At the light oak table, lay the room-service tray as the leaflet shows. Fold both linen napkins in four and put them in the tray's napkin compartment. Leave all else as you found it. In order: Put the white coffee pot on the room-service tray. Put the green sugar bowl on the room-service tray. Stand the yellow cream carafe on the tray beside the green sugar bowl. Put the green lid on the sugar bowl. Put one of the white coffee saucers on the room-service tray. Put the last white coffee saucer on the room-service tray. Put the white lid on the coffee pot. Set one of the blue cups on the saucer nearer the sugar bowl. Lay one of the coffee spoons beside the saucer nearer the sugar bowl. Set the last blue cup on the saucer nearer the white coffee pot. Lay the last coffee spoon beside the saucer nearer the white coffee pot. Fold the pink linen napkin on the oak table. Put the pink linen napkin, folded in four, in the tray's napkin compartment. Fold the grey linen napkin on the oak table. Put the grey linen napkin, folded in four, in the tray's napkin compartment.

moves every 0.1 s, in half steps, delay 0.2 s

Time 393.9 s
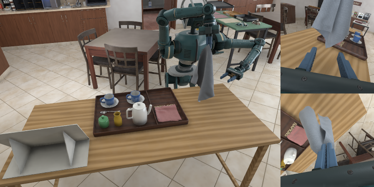C533 R596605522505595469591483462002e534571582 L642671545416514447446500584050e733639629

hold
hold
hold
hold
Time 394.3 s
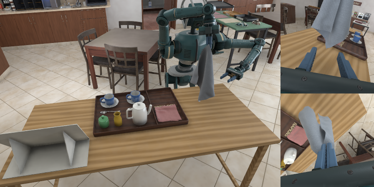C533 R596605522505595469591483462002e534571582 L642671545416514447446500584050e733639629

hold
hold
hold
hold
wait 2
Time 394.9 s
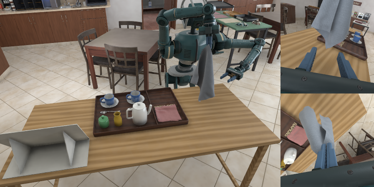C533 R596605522505595469591483462002e534571582 L642671545416514447446500584050e733639629

hold
hold
hold
hold
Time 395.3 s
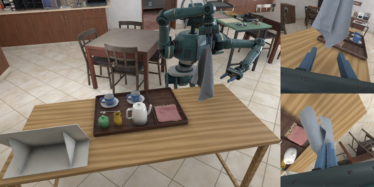C533 R596605522505595469591483462002e534571582 L642671545416514447446500584050e733639629

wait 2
R499500503500494500500 L500498500
R500498504500488500500 L502496499500500500497
R502498506500482500500 L502494499
R504500509500478500500 L502494499500500500497
R504502509500474500500 L502492499
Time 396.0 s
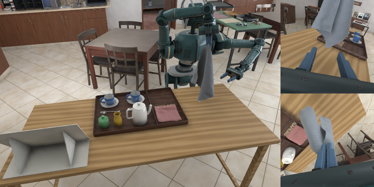C533 R596605523507595470592483466002e533571582 L642670545416514447446500584047e733639629

R504500509500472500500 L504492499
R504498509499472498500 L504492500
R504498511499472498500 L504492500500498500496
R504500511500472500500 L502494499
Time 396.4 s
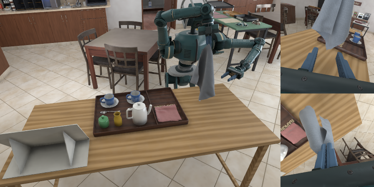C533 R597605525512595472597483484002e530572581 L643669545416514447446500584044e734639630

R504500509500472500500 L502492499
R504500509500472500500 L504492499
R504500509500474500500 L502492499
R504500511498474501500 L502494499
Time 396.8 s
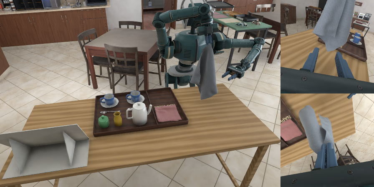C533 R598605527518595475598482504002e527574579 L643667545417514446446500584040e734638631

R504500511498472501500 L504492499
R504500511500472500500 L504492499
R504500509500472500500e496506495 L502492499
R504500509500472500500e496506495 L503492501
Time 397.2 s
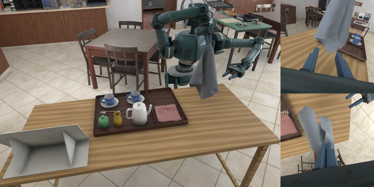C533 R599605529523595479595483525002e525576577 L644666545417514446446500584040e734638632

R504498511500472500500e495508491 L504492500
R504500509500472500500e496508489 L504492499
R504500509500472500500 L504494499
R504500509500472500500 L502494499
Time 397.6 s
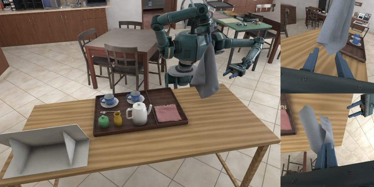C533 R600605532526595484588483544002e524578576 L644664545417514446446500584040e734638633

R504500511500472500500 L502492499
R504498511500472500500 L502492499
R504500509500474500500 L504492500
R504500509500474500500 L504492500
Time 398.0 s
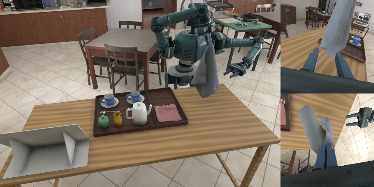C533 R601605534529595490577483562002e523580573 L645662545417514446446500584040e734637633

R504500509500474500500 L502492499499502503500
R504500511500472500500 L502492499
R504500511500472500500 L502492499
R504500511500472500500 L504492499499502503500
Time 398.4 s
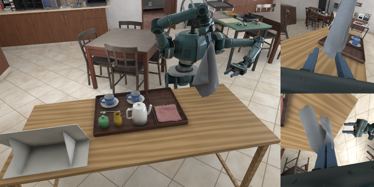C533 R602605536530595496563483576002e524581571 L646661545417513447446500584040e734637634

R504500509500472500500 L502492499
R504500509500472500500 L502494499499502503500
R504500509499472498500 L503492501497502503500
R504500509500474500500 L504492500
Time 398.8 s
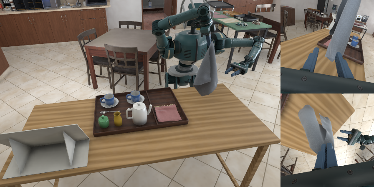C533 R603605538530595503546483587002e525583569 L646659544416512448447500585040e734637634

R504500509500478500500e508500499 L504494499499500503500
R503500507500482500500 L502494499499502503500
R501498504500488500500
R501500502500494500500
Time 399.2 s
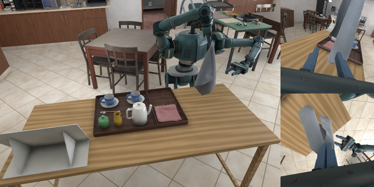C533 R603605540530595509528483594002e526584567 L647657544415510448448500585040e734637635

hold
L500500500
hold
hold
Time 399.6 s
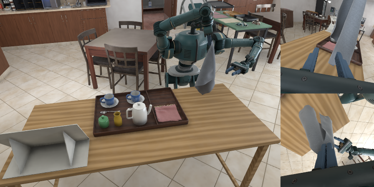C533 R604605541529595510522483596002e527585567 L647657545414509449449500586040e734637635

hold
hold
hold
hold
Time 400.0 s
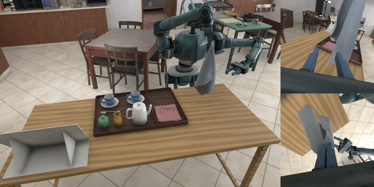C533 R604605541529595510522483596002e527585567 L647657544414509449449500586040e734637634

hold
hold
hold
hold
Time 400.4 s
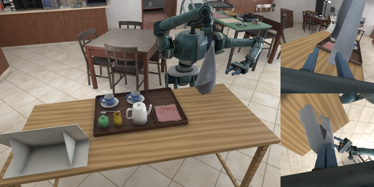C533 R604605541529595510522483596002e527585567 L647657544414509449449500586040e734637634

hold
hold
hold
hold
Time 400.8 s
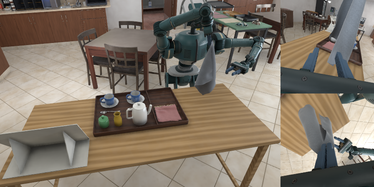C533 R604605541529595510522483596002e527585567 L647657544414509449449500586040e734637634

hold
hold
hold
hold
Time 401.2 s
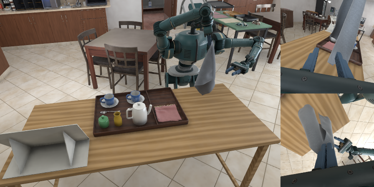C533 R604605541529595510522483596002e527585567 L647657544414509449449500586040e734637634

hold
hold
hold
hold
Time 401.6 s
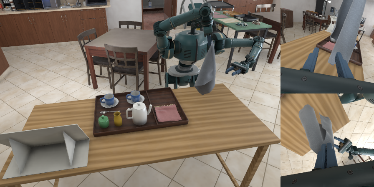C533 R604605541529595510522483596002e527585567 L647657544414509449449500586040e734637634

L490500495500502500497
L479502491501504502500
L470504483501506502500
L464504479498508501497
L459502477498510501500e490492440
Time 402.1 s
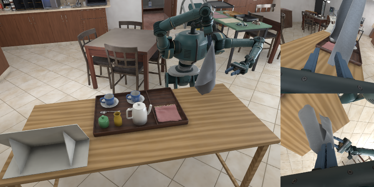C533 R604605541529595510522483596002e527585567 L645657544414508450450499587037e734637632

L455504477500510500497e489492436
L455504477500510500500e485494437
L457504478499510503497
L462502478499508503500
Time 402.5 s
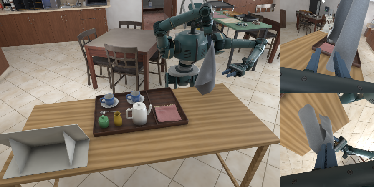C533 R604605541529595510522483596002e527584567 L636658539410508457456500590031e732636619

L465502481500508500500
L473502485500506500500
L481502490500504500500
L490502495
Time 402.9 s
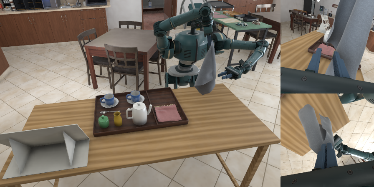C533 R604605541529595510522483596002e527585567 L627658534407507463463500593028e728636607

L496500500500500500497
hold
hold
hold
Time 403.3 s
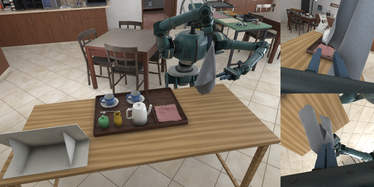C533 R604605541529595510522483596002e527585567 L625659533407507465464500593026e727636604

hold
L495500498
L485502495
L477502491
L472502489
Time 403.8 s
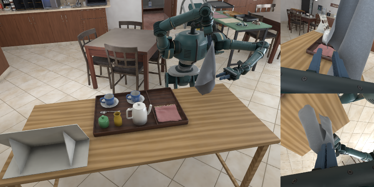C533 R604605541529595510522483596002e527585567 L624659532407507464464500593025e727637604

L470502488
L470504488
L470504488
L470504488
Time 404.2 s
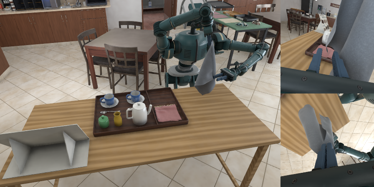C533 R604605541529595510522483596002e527585567 L618659530407507465464500593025e724638599

L472502489
L476502492
L483500494
L490502495500500500496
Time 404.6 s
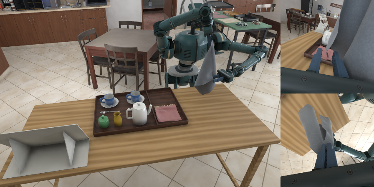C533 R604605541529595510522483596002e527585567 L612660527407507464464500593025e721641593

L496502500
L497500503500500500496
L499498503500500500496
L499498503500500500496
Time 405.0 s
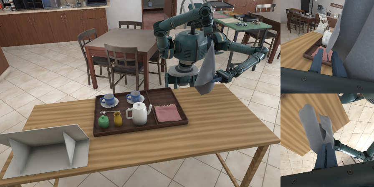C533 R604605541529595510522483596002e527585567 L609660527407507464464500593018e719642591

L499500503500500500496
L499500503500500500496
L501500502500500500496
L500500500500500500497
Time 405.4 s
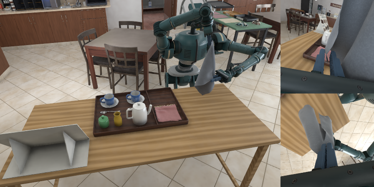C533 R604605541529595510522483596002e527585567 L609660527407507464464500593010e719642591

hold
L500500500500500500497
hold
hold
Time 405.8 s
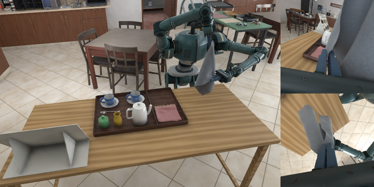C533 R604605541529595510522483596002e527585567 L609660528407507464464500593002e719642591

hold
hold
L500500500500500500505
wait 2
R494500500498496501500 L510498503500500496500
R487502501497494503500 L519496506503502490500
R482506503496494506500 L529492508505502485500
R480508503495492508500 L533488513508502482500e508412521
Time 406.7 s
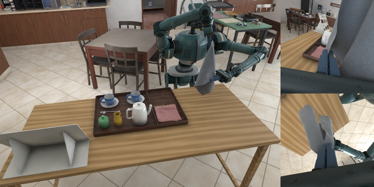C533 R603605541529595510522483596002e527585567 L610660528407508464464500593001e720641592

R478508504495492508500 L538486516509502479500e504404526
R476510505495490508500 L540486515507504478500e498408529
R476510505495490510500 L539486517508504476500
R479510506493492511500 L535484519508504476500
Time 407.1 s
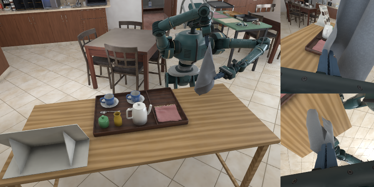C533 R599607541523597508517487598002e525584567 L617658530408521467466499594001e721624596

R479512508493492511500 L536482521508504476500e487428535
R479514508493492511500 L536480521507506474500e487438535
R479518508495492510500 L534478521507506474500e486440535
R479518512495492510500 L534476523509506473500e484446536
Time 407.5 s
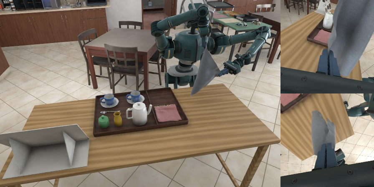C533 R594609543515599506511493599002e523584568 L625654535412539471468500595001e719606603

R480520514496492512500 L533476526508506471500e486454535
R482520513494492513500 L534476528508506471500e487464533
R483520513494492513500 L532476528508506471500e489470528
R484520515496492512500 L528476528508506471500e488474524
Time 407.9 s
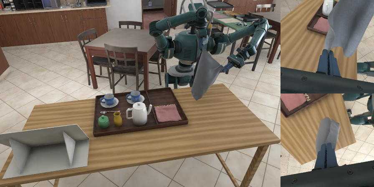C533 R590613545507600503506497600002e520584569 L633649540421557477473500596001e717595611

R484520515498492511500 L525474527508506471500e488476519
R484520515498494511500 L524476529506506472500e489482517
R486520514497494510500 L522478530506506472500e490482514
R488520513497494510500 L520478529506506472500e489484511
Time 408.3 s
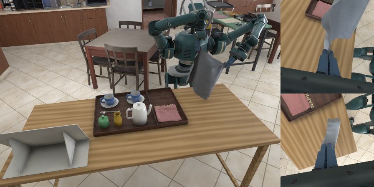C533 R586617548497600500500500600002e519584570 L639644546435574484476500597001e714589617

R489522511498492511500 L517478528506506472500e489486506
R489522511498492511500 L518480530507506474500e489488506
R490522512500494511500e500494506 L518478532506506472500e489488506
R489520515500494511500e502490510 L516478532506504472500e491490504
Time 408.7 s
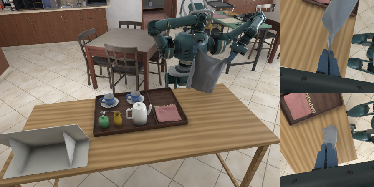C533 R583622551490599498495502600002e518584571 L644639552452587490480500598001e712586620

R490520514500494511500e504488509 L516478530505504473500e489488500
R492522512500494511500e505490509 L514480531505504473500e489488500
R493522511502494510500e506494504 L511482530505504473500e490490495
R493518511501494508500 L510484526503504475500e491494493
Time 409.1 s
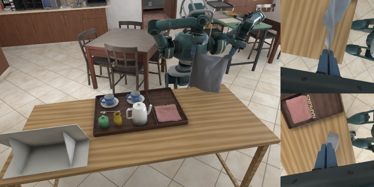C533 R581626554482598496490502599002e518583572 L648634559471595495483500599001e710583621

R495514508500496506500 L506486521504502481500e493494492
R498510505501498504500 L504490516503502486500e493496494
R499506503
hold
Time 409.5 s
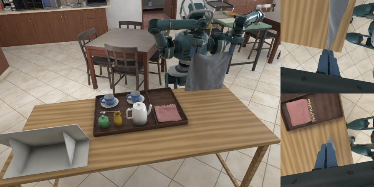C533 R579630556475597496486500599002e519582573 L650631565488599498485500599001e708582620

L500500500
hold
hold
hold
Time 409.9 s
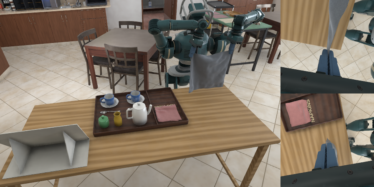C533 R579631557475597497485500599002e519582572 L650630566491600499486500599001e708582619

hold
hold
hold
hold
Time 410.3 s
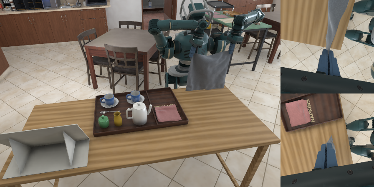C533 R579631557475597497485500599002e519582572 L650630566491600499486500599001e708582619

hold
hold
hold
hold
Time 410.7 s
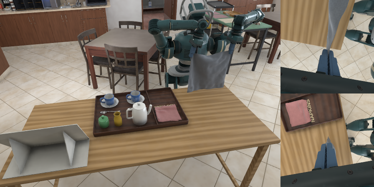C533 R579631557475597497485500599002e519582572 L650630566491600499486500599001e708582619

hold
hold
hold
hold
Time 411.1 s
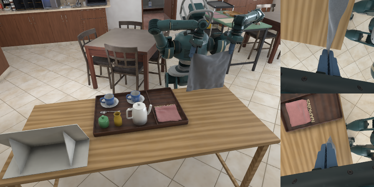C533 R579631557475597497485500599002e519582572 L650630566491600499486500599001e708582619

hold
hold
hold
hold
